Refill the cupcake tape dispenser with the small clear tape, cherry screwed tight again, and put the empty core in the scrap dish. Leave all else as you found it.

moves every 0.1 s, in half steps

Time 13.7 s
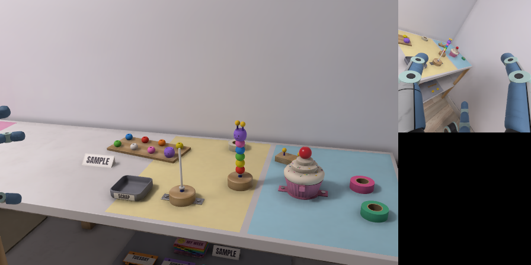C522 R420565402595507529530491405142t500418647i571541647m429541647e404488362

hold
B504500500
B514499500
B528497500
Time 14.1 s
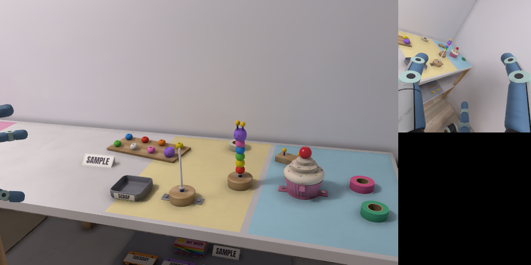C522 R422564404595506529530491405142t500418647i571541647m429541647e405488364

B541496499
B551495499
B558495499
B561494500
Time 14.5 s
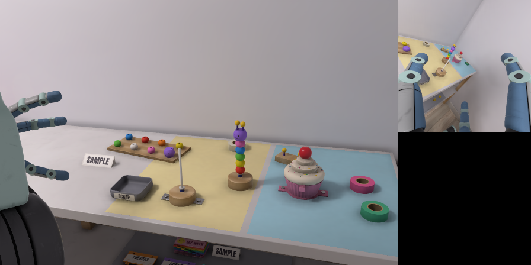C522 R436565423595507529530491405142t500418647i571541647m429541647e418488381

B561494500
B557495499
B549496499
B539496500
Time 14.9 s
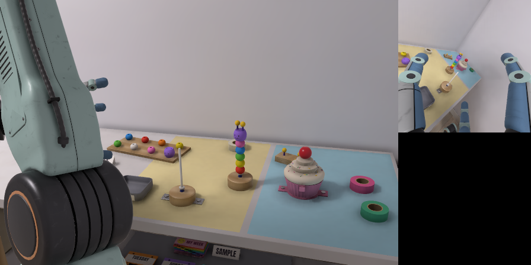C522 R450565443595507529529491405142t500418647i571541647m429541647e432488401

B527497500
B514499500
hold
hold
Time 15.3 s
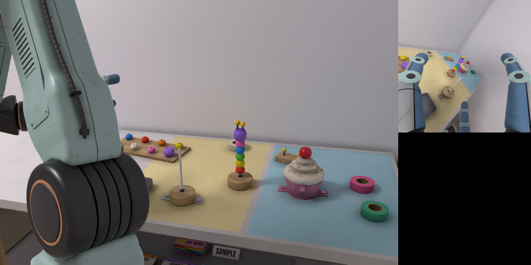C522 R453565447596507529529491405142t500418647i571541647m429541647e437488407

hold
hold
hold
hold
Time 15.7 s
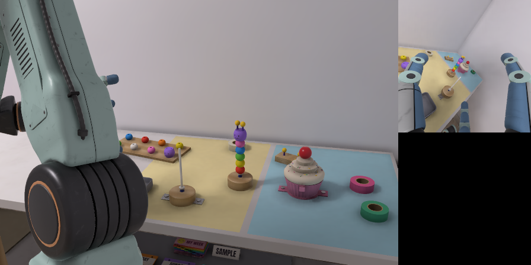C522 R453565447595507529529491405142t500418647i571541647m429541647e437488407

R502498501502500501500t500501500i499500500m501500500
R514492515510500506500t500512500i490494500m510494500
R526484531521502511500
R539476544534504521500t500510499i491495499m509495499
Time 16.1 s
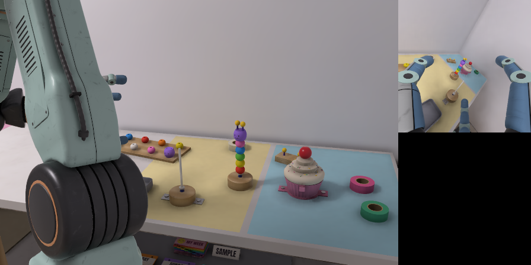C522 R457562451595510529528504404126t500429647i561535647m439535647e440486406

R547470552544506529500t500507499i491495499m509495499
R554466555558510536500t500506500i490495500m510495500
R554466555567514542500t500505500i490494500m510494500
R556468553570518545500t500506500i489494500m511494500
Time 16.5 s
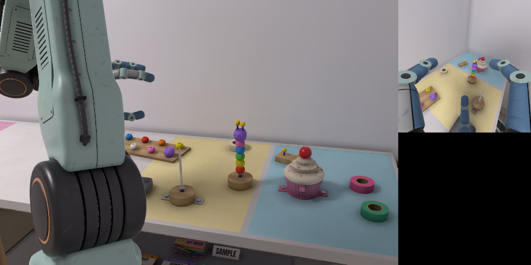C522 R468556463593524527512550414104t500437647i550529647m450529647e453481401

R557470548569522547500t500507500i490494500m510494500
R560470543569526547500t500508500i490494500m510494500
R561470539567530548500t500508500i490494500m510494500
R561474531566532546500t500509500i490494500m510494500
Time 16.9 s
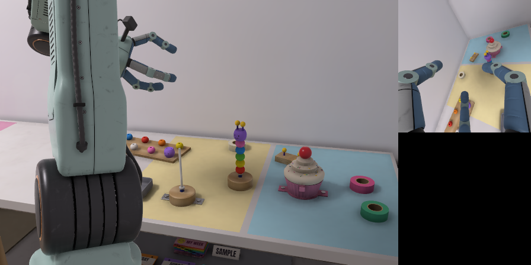C522 R481550472586544525472583452078t500446646i538522647m462522647e464478393

R561478523566536542500t500509500i496497500m504497500
R561482516563540539500t500511500i496498500m504498500
R563482514562542537500i499500500m501500500
R565486507561544533500t500507499i488493497m512493497
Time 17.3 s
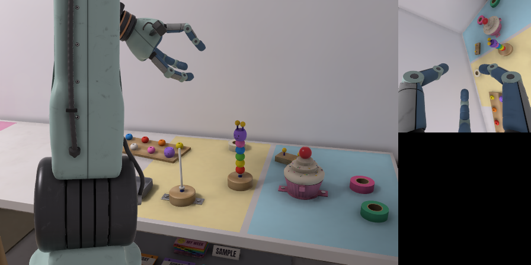C522 R495547476579556523441581506064t500458646i534520647m466520647e469476386

R566488501563546530500t500504500i499499500m501499500
R567490494560546529500t500509499i490494498m510494498
R568492490560548527500t500502500i505503501m496503501
R569494486559552525500
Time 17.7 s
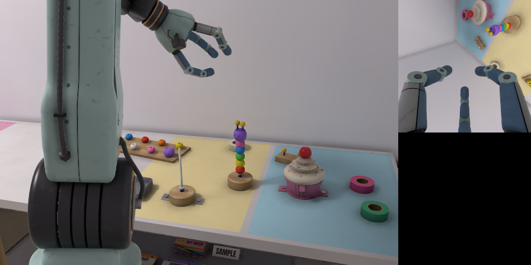C522 R510545474575562523439552560052t500464646i529517646m472517646e471475379

R568498484559552525500t500497501
R568500482557552525500
R567502478557554525500
R564504476557554525500m499500500
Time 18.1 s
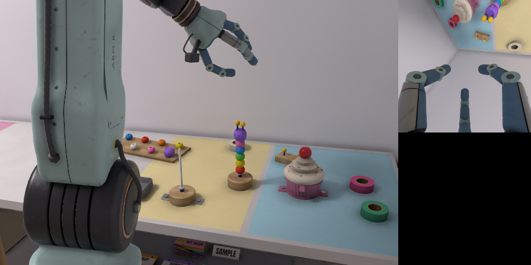C522 R525545470571567521465507594060t500462647i533519646m468519646e471474375

R562508475555554524500
R561510473553556524500
R559512474553558524500
R558514474554560526500
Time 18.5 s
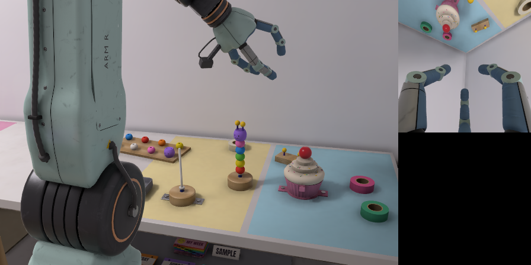C522 R538548464567572520510465593060t500462647i533519646m467519646e470474373

R553516473552558527500
R549520474548560528500
R548522476546562530500
R542524480543564533500
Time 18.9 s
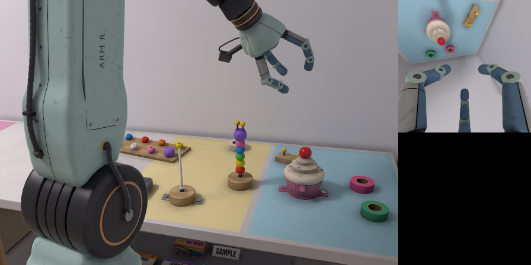C522 R549553459559579518557444560060t500462647i533519646m467519646e470474376

R537528481539564534500
R533530482535568535500
R529532485532570538500
R524534490528572539500
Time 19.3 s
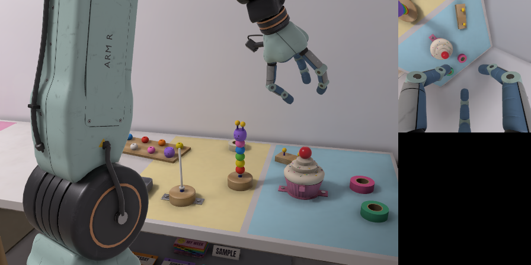C522 R555560455543589513589456506060t500462647i533519646m467519646e474475382

R520536491525572537500
R517536492521576536500
R513534495517576535500
R510534498514578532500
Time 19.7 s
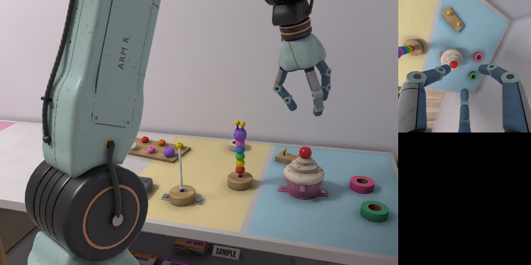C522 R558568453524597507584483449060t500462647i533519646m467519646e482479389

R506534499509578531500
R504530499505570528500
R504528499501560522500
R502524500498550519500
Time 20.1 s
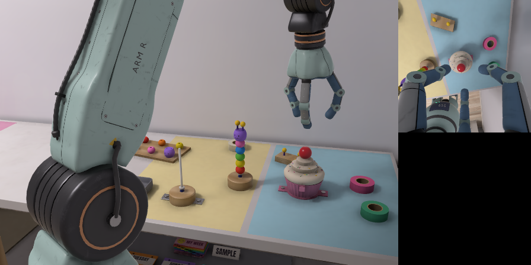C522 R558574453507600502550498413060t500462647i533519646m467519646e491484396

R500518500497538515500
R500512500498524511500
R500508500499514506500
R500504500
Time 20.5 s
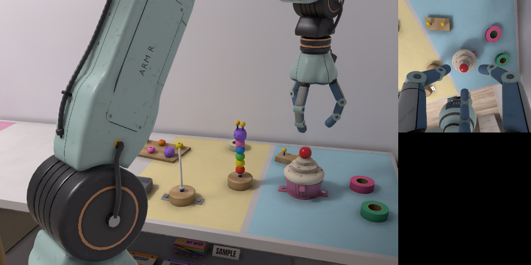C522 R558577453500600500535500406060t500462647i533519646m467519646e495486398

R500502500500502500500
hold
hold
R498512499t500505500i496498500m504498500
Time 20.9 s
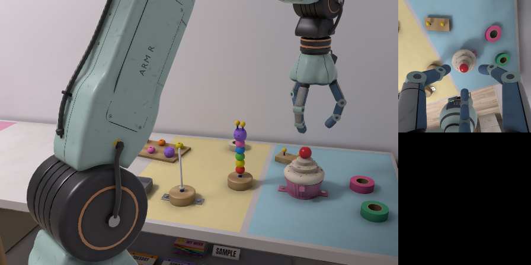C522 R558577453500600500534500406060t500462647i533519646m467519646e495486398

R495528495
R489544490t500505500i496498500m504498500
R489554490t500505500i496498500m504498500
R492554494t500505500i496498500m504498500
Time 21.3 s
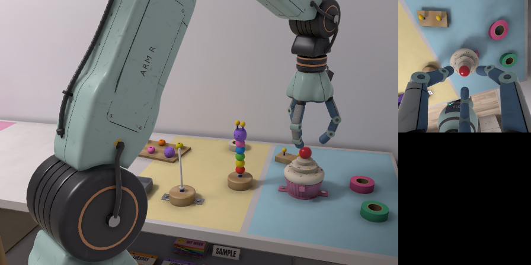C522 R556587451500600500534500406048t500469647i528517646m472516646e495487399

R497548497t500505500i496498500m504498500
R500534498t500505500i496498500m504498500
R500522500t500505500i496498500m504498500
Rt500505500i496497500m503498500
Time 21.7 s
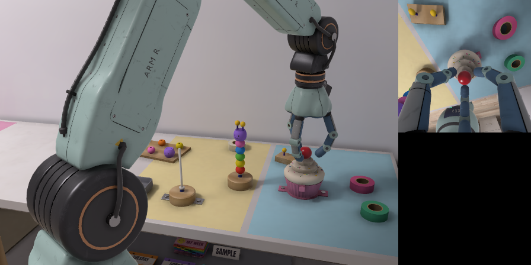C522 R556594450500600500535500406037t500475647i524514646m477514646e497488401

Rt500505500i497497500m503498500
R500500500t500505500i496497500m503498500
Rt500505500i496498500m504498500
Rt500505500i496498500m504498500
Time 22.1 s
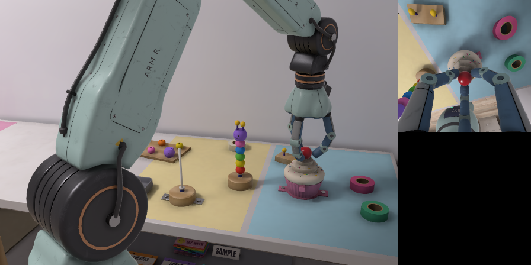C522 R556594451500600500535500406027t500480647i519511646m481512646e497488401

Rt500500499i496498500m504498500
Rt500499499i496498500m504497500
Ri501500500m504497500
Rt500506498i495497498m504497498
Rt500514495i486492493m512493493
Rt500516493i482490490m516491490
hold
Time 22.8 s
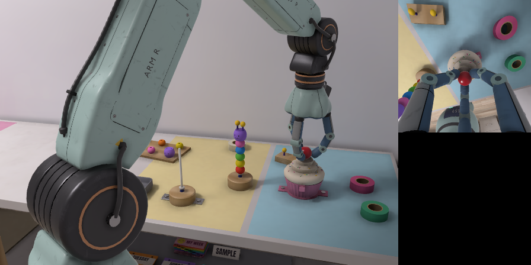C522 R556594451500600500535500406021t500482646i517509646m484509646e497488401

hold
Rt500514494
hold
R500498498
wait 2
R500498498498490500500t500517492i480489488m518489489
R500498498498474500500t500519490i478488486m520488487
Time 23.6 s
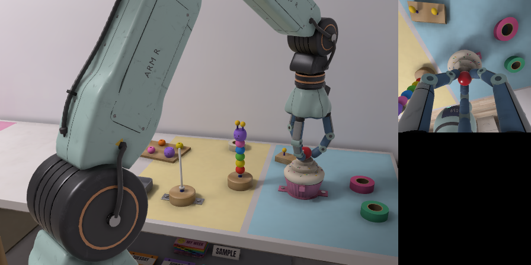C522 R556594451500600500540500408021t500481646i517509646m484509646e497488401

R500498498500452500500i477487486m521488487
R500496498500432500500
R500496498500414500500i478486486m522488486
R500496500500400500500
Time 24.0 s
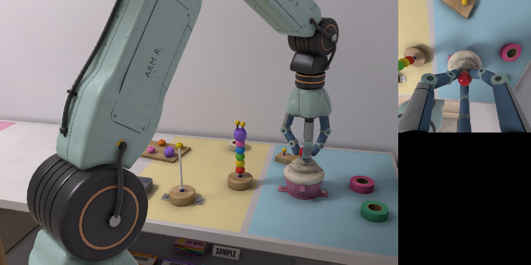C522 R556594451500600500582500442021t500482646i516510646m484509646e497489401

R500496500500394500500
R500496500500394498500
R500496500500394498500
R500496500500392500500
